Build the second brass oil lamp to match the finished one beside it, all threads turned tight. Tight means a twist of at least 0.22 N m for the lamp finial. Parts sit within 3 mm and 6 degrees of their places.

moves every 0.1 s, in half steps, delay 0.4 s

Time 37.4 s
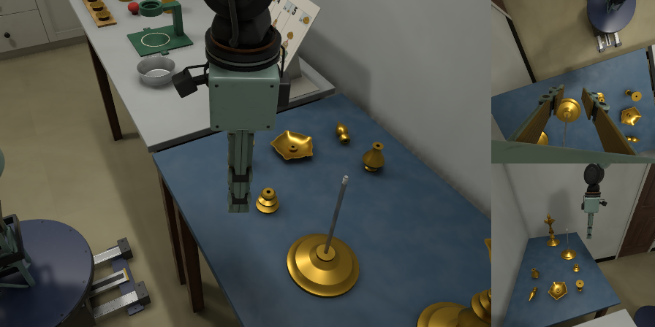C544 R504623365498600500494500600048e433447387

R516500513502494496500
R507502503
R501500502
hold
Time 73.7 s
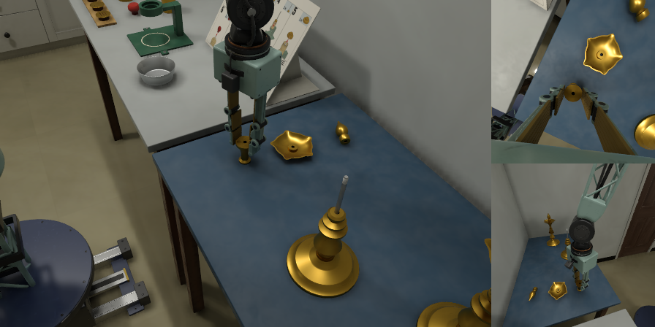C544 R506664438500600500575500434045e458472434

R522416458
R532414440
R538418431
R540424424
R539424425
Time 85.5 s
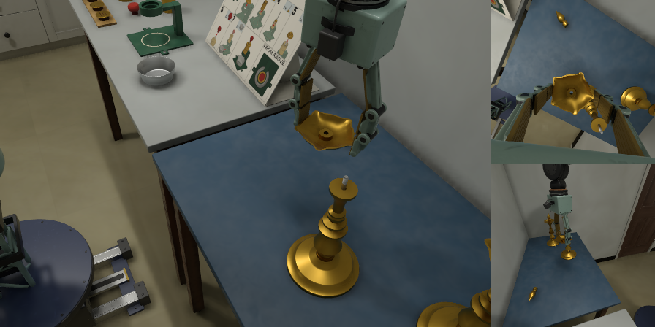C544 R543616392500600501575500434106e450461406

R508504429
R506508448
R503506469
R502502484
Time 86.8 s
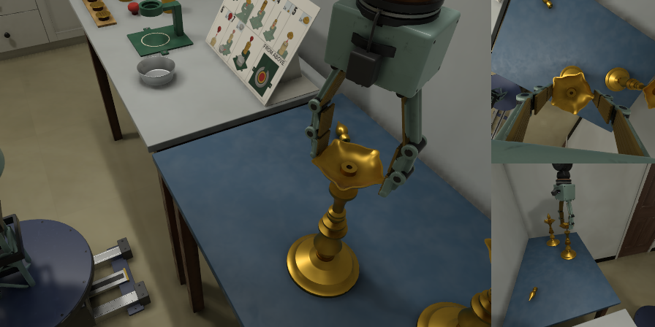C544 R546608362500600500575500434106e448463389

R500508500
hold
hold
hold
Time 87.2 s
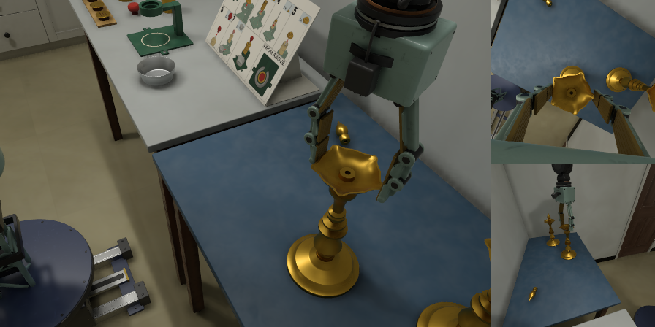C544 R546612362500600500575500434106e449464389

hold
R500516500
R500528500
R500530500
R500514500500500500523
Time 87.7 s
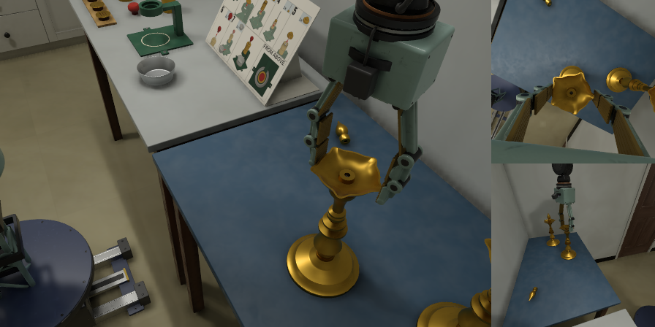C544 R546613362500600500575500434106e449465389

R500504500
hold
hold
hold
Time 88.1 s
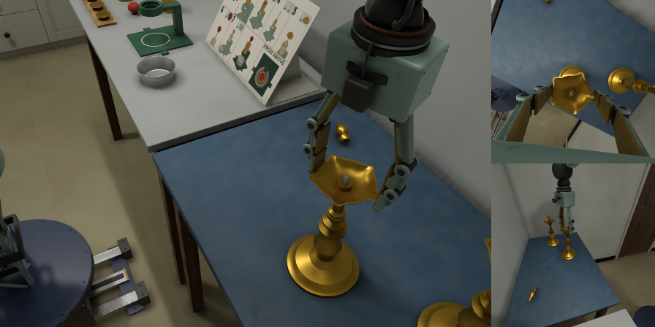C544 R546617362500600500575500434106e451467388

hold
R500482500
R501460504500500500460
R504438519500496500460
R511434541500492500460
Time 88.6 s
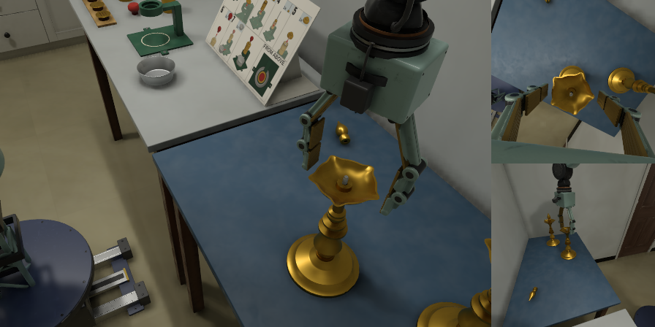C544 R546618362500600500575500434130e451467388

R518454570500486500460
R524484595498480501460
R526508606499478503468
R528520605501478502500
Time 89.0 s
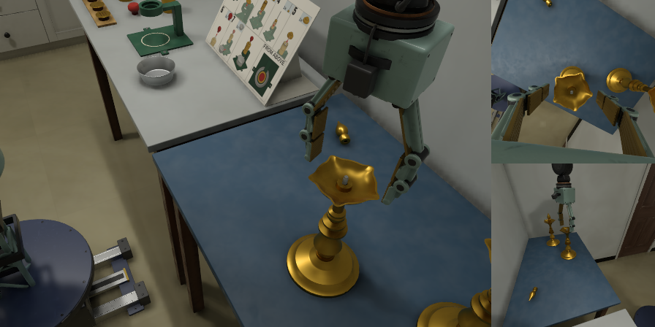C544 R546611364500600500576500435118e449464389

R527530600502478499500
R523542598502478499500
R523554594502478499500
R524560588502478499500
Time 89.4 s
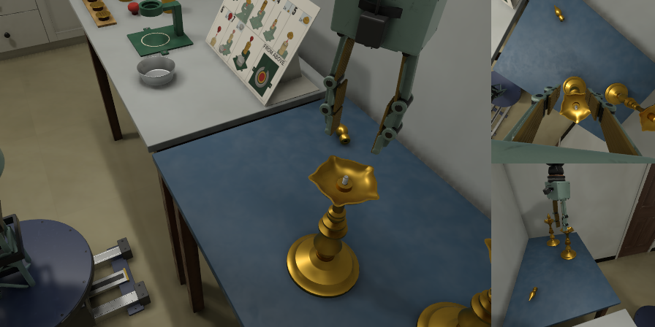C544 R550605381500600499584500445061e450462400

R521564585502478499500
R521566585502478499500
R520568583502480499500
R520568583503480498500
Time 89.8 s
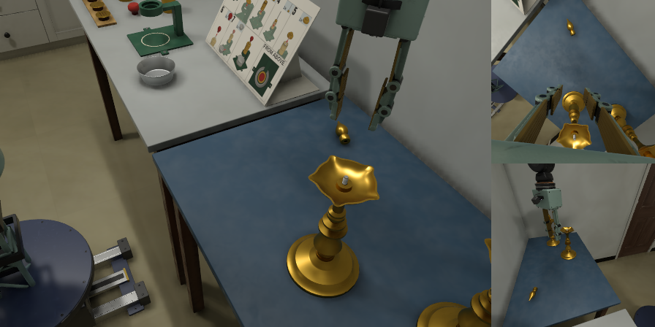C544 R556613402499600499591500459058e455468411

R520568583503480498500
R522568582501478497500
R521570585501478497500
R522568582501480497500
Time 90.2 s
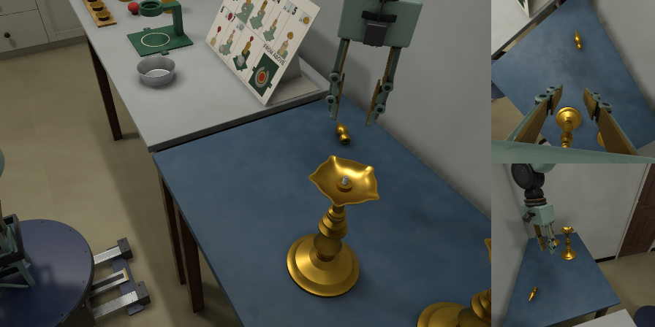C544 R560627419499600499597501474058e462478421

R521566580502480496500
R520566579503480498500
R518560572503480498500
R517552564501484497500
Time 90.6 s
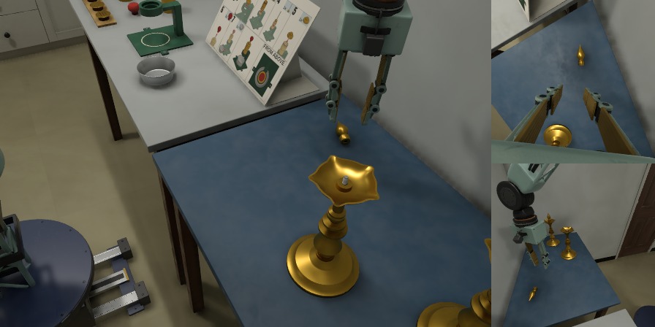C544 R564641437499600499599501489058e468490432

R513540551502488496500
R510532537502490496500
R506518520
R503508512502498499500
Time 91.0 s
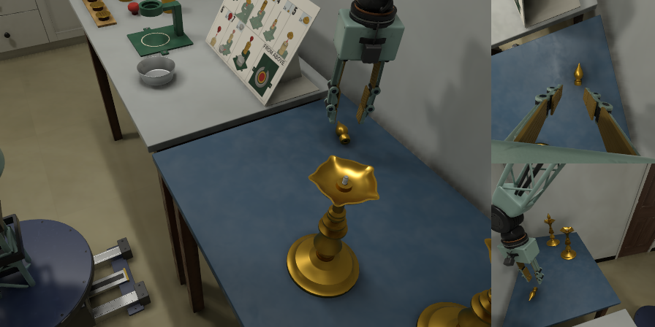C544 R568655453498600499600502504058e473503442

hold
hold
hold
R500500500
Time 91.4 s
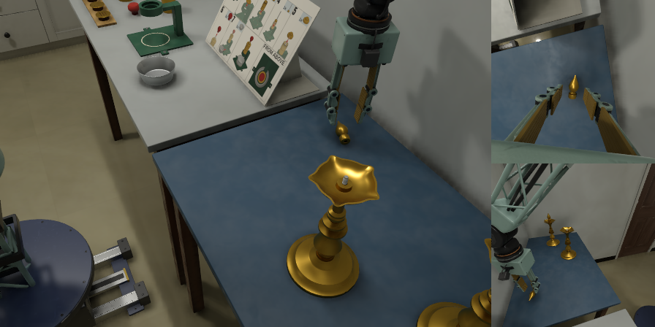C544 R570662461500600499599501511058e475510447

hold
hold
hold
R500518500
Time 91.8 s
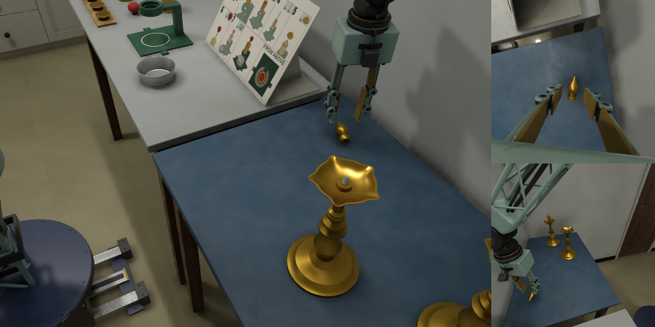C544 R571662462500600500599500511058e475510447

R500536500500502500500
R500552500
R500550500
R500540500
R500526500
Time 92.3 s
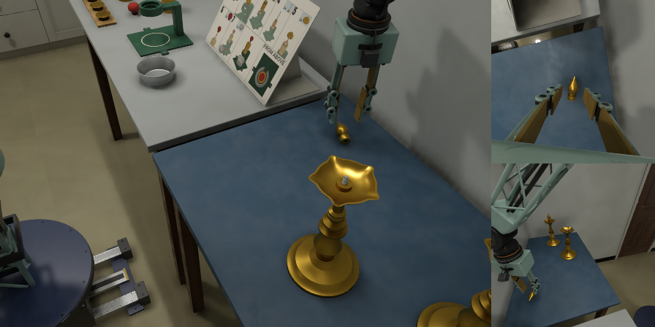C544 R571663462500600500599500511058e475511447

R500512500
hold
hold
R500498500500500500460
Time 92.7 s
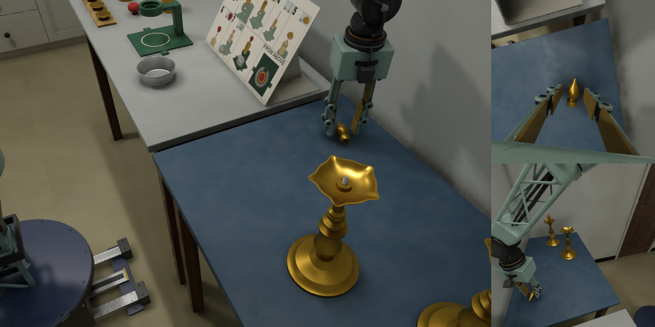C544 R571673462499600500599501510058e477518447

R500498500500500500460
R500500500500500500460
R498500501500500500460
R500500500500500500466
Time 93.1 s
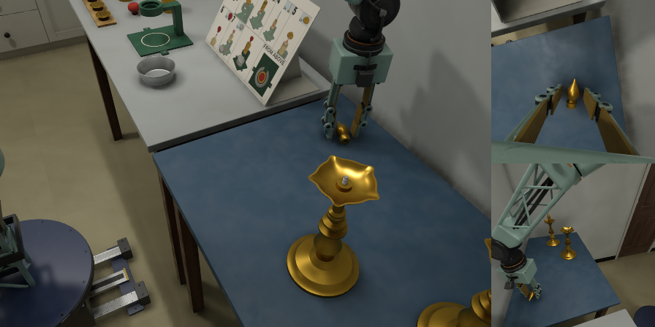C544 R571675462500600500599500510058e478519447

hold
hold
hold
R499482498502502499500
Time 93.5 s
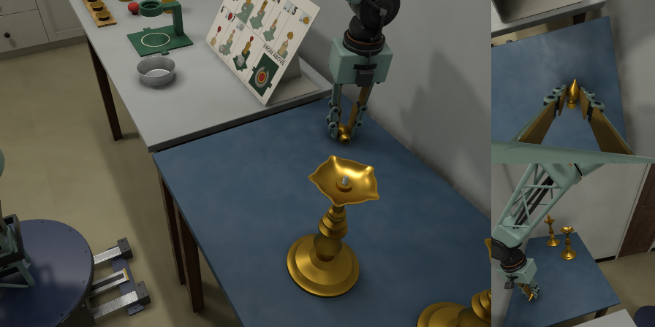C544 R571674462500600500599500510032e478519447

R497458492504502499500
R494432473512502499500
R489420452520502501500
R482424430530504501500
R477428416537504501500
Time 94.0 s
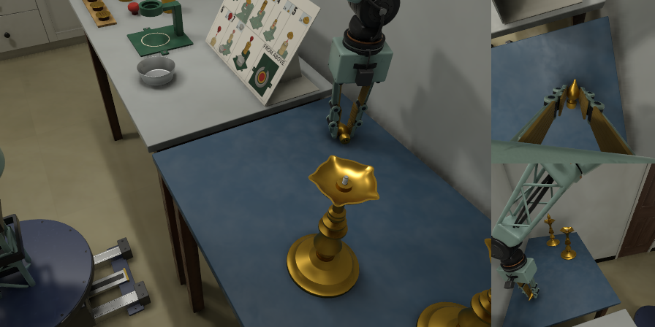C544 R571673462500600500600500510032e477518447

R477434409540504502500
R479432408540504502500
R480432410540506502500
R478434411540506502500
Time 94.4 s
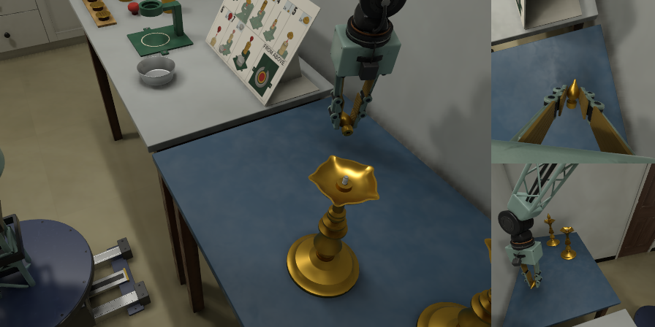C544 R568658451502599515600497507032e474503436

R478434411542504501500
R478432411542504501500
R478434411540504499500
R478434411540504499500
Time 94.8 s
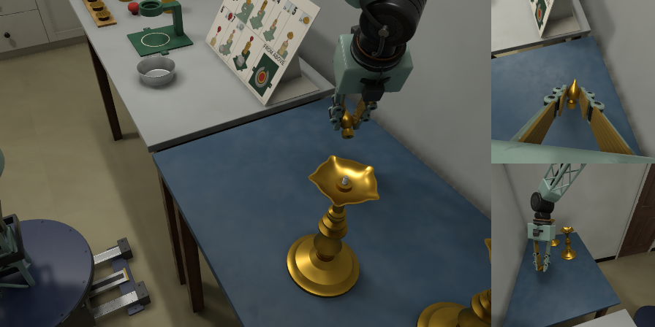C544 R563644433504592540600495502032e469493411

R476434412540504499500
R477434409542504501500
R478434411540504499500
R478434411540504499500
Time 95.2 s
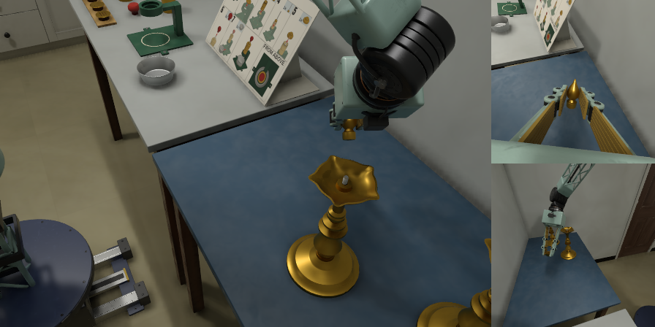C544 R558630415506578563600494497032e465490388

R475434410540504499500
R477440409540504499500
R477448406542504498500
R477462406542504498500
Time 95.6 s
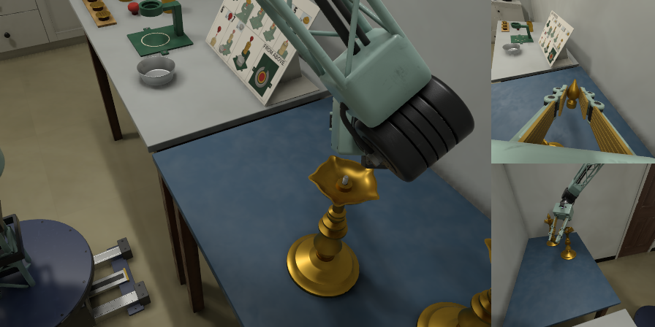C544 R554617397510559580600495492032e460494368

R477480409542504498500
R477496416538504499500
R482506435530504499500
R486508451522504500500
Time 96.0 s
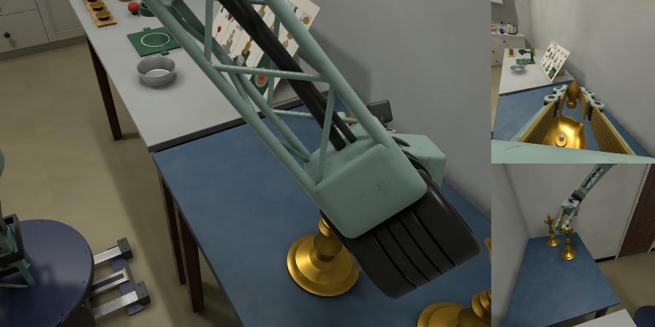C544 R549605379513536592599497488032e456503350

R491506470513502498500
R495504486
R498502497503500501500
hold
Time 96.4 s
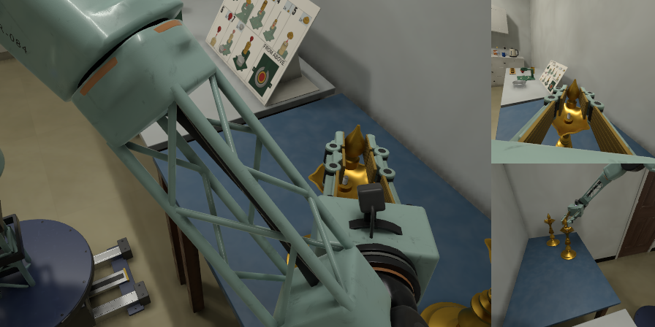C544 R545604363515515598599499485032e453520335

hold
hold
hold
R501512502
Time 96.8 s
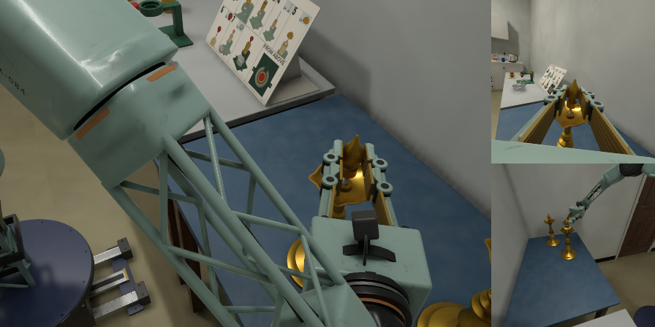C544 R544605360516510598599500484032e452526332

R501522502
R501526502
R498522501
R498514501
hold
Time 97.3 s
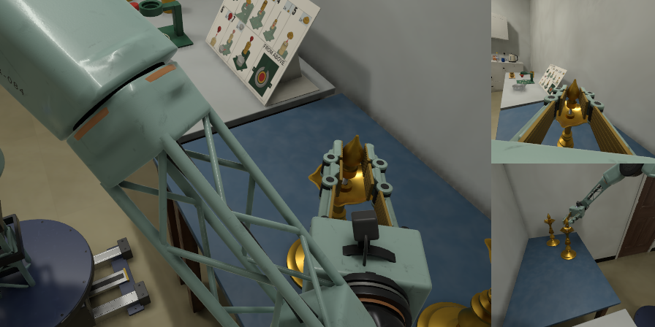C544 R544605360516511598599500484032e453526332

hold
hold
hold
R500504500498500501520
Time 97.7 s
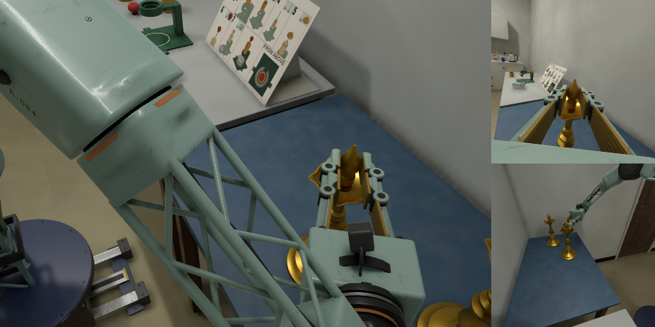C544 R544610360516510598599500484032e453530331

hold
hold
hold
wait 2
R501500502491500501500
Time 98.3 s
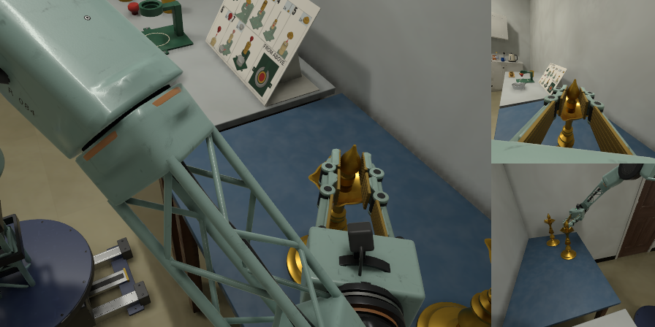C544 R544610360516510598599500483034e453530331

R501498502478500503500
R498494501465500505500
R500494500458500507500
R500494500457498508500
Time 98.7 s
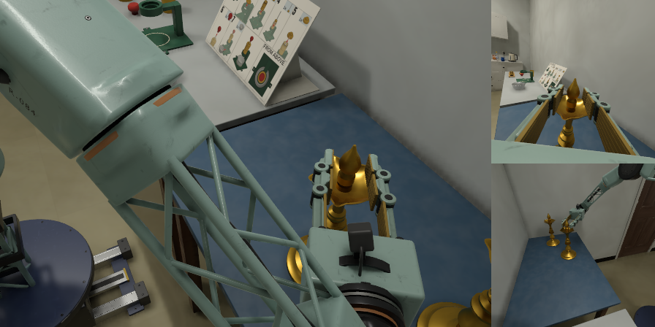C544 R544610360516511598599500483052e453530331

R501496502457498508500
R500496500458500507500
R498496501458500507500
R501494502457500508500
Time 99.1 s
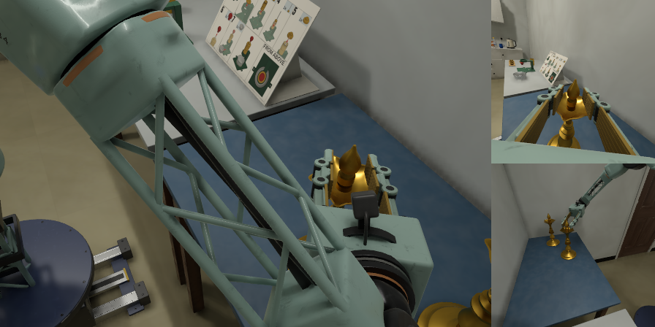C544 R544610360516529594599500483052e451515335

R502494503457498508500
R499496503458498509500
R499498503458500509500
R501496504457500508500
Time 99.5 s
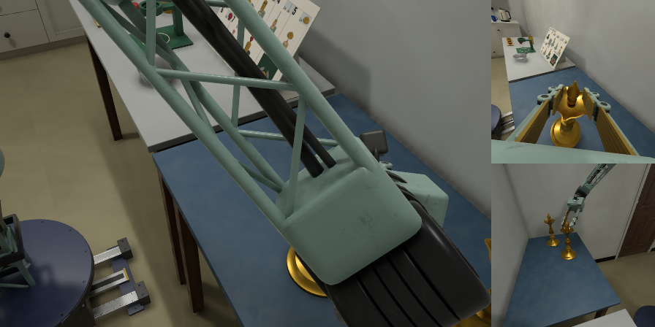C544 R544609360515554583599499483052e449497343

R501494504457500508500
R502496503458500507500
R501498504458500507500
R502496506457498508500
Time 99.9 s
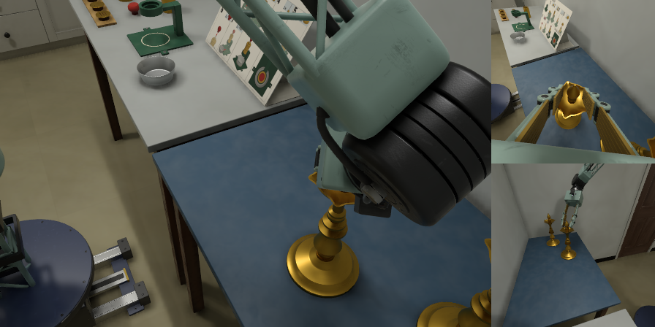C544 R544609361511575565599500483052e447482354

R502498506458498509500
R501500504458500509500
R499500506460500508500
R500498507463500506500
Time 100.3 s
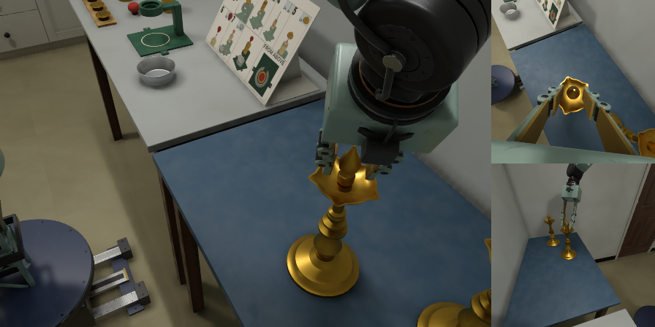C544 R544608362508591541599499483052e446470368

R501500504469500504500
R501502502478482503491
R499502503489450502500
R500500500497426502500
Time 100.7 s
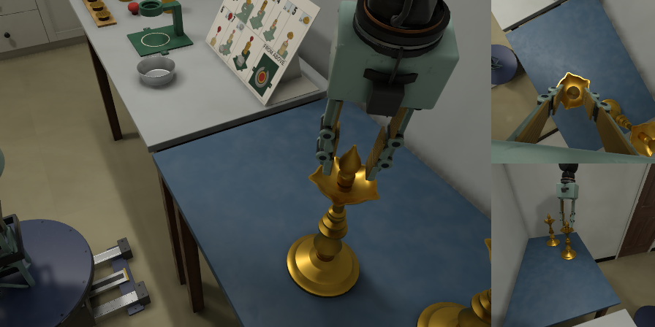C544 R544607362503599515599500484052e446463382

R499500498498418501500
R500500500500416500500
R499502503500416500500
R500502500500416500500
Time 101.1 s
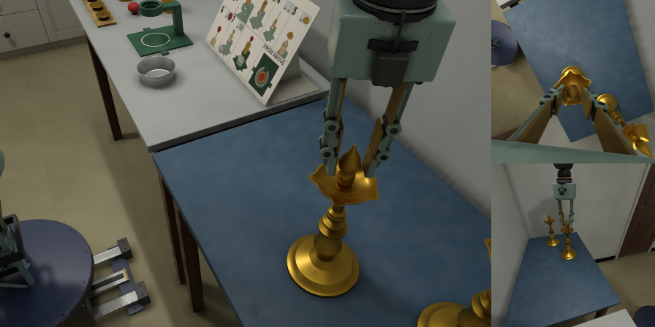C544 R545607363500600500600500499043e447462389

R500500500500416500500
R500498500500418500500
R500500500500418500500
R500500500500420500500
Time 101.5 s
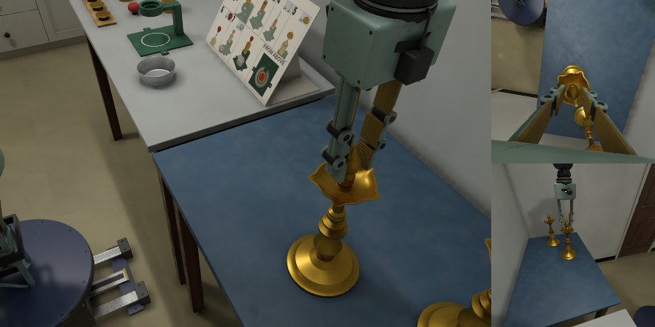C544 R545607363500600500583500556043e447462389

R500500500500442500500
R500500500500474500500
hold
R500500500500500500460
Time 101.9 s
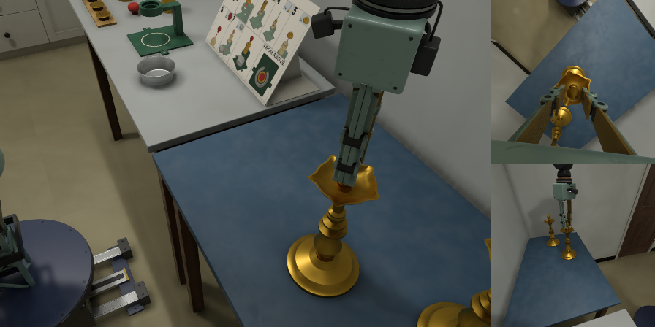C544 R545607363500600500536500593043e447461389

R500500500500500500460
R500500500500500500460
R500500500500502500462
hold
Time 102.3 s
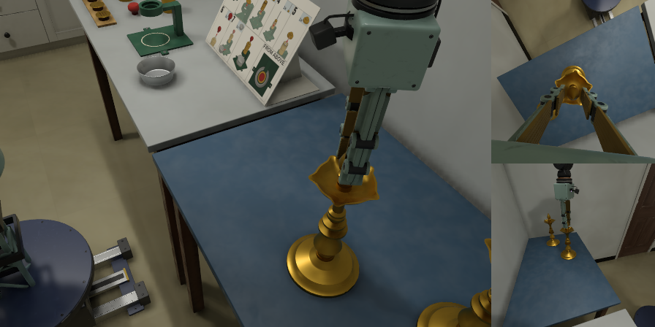C544 R545607363500600500510500600043e447461389

hold
hold
hold
R500500500500534500500
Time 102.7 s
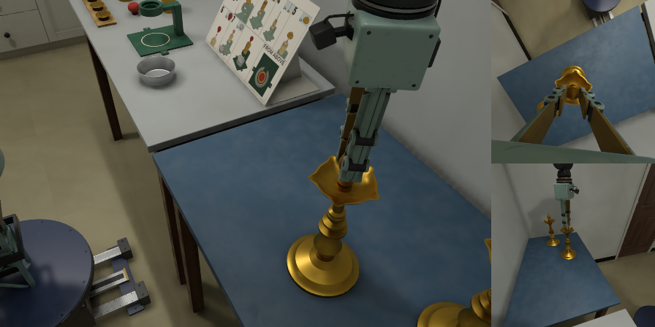C544 R545607363500600500510500599032e447461389

R500500500500568500500
R500500500500584500500
R500500500500584500500
R500500500500584500500
R500500500500586500500
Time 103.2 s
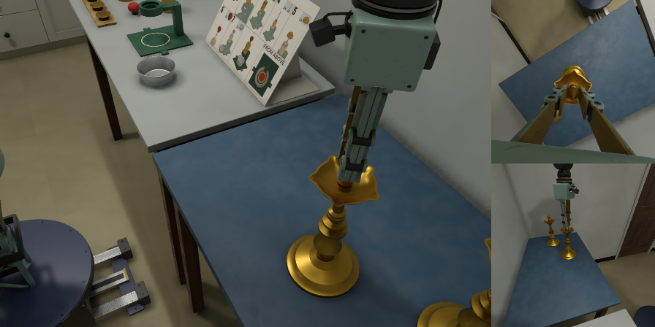C544 R545607363500600500526500596031e447461389

R500500500500586500500
R500500500500584500500
R500500500500584500500
R500500500500584500500
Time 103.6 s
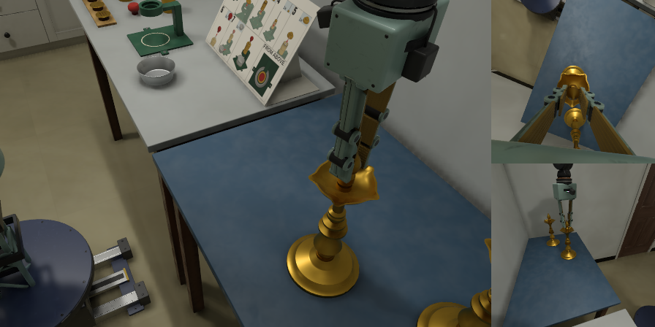C544 R545607363500600500577500564031e447462389

R500500500500586500500
R500500500500586500500
R500500500500584500500
R499500498500586500500
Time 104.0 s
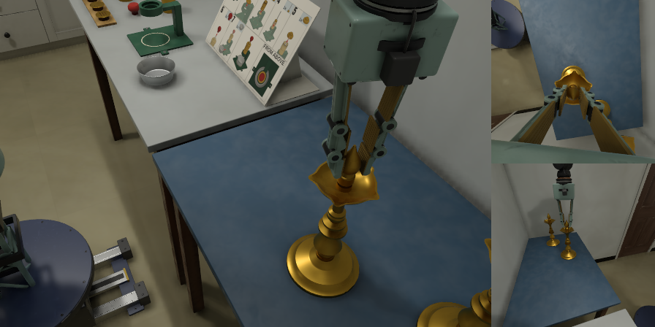C544 R545607363500600500600500508031e447462390

R499500498500586500500
R500500500500584500500
R500500500500584500500
R500500500500584500500
